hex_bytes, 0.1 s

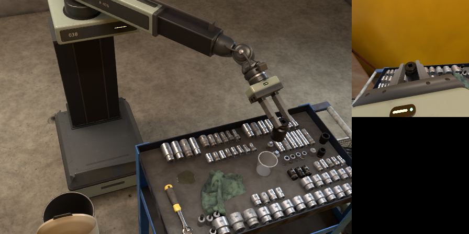R 391 899 794, 47 39 -79, -86 -1 -52, 35. Camera 2063, 4 75 66, 100 -5 0

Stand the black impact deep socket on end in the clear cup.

79480281C800813801FFF
